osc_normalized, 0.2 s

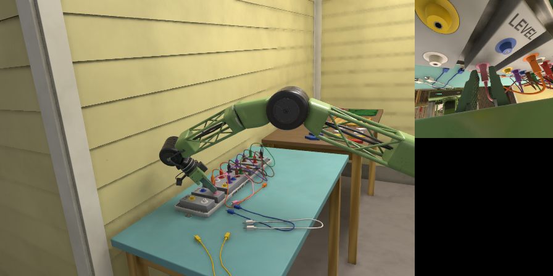R 993 107 874, -44 -44 -78, 71 -71 0, 22. Base. Camera 356 1053 1400, 55 -80 -26, -83 -55 -8

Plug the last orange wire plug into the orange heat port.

[0.017, 0.020, 0.070, 0.000, -0.027, 0.000, 0.58, 0.000, 0.000, 0.000]
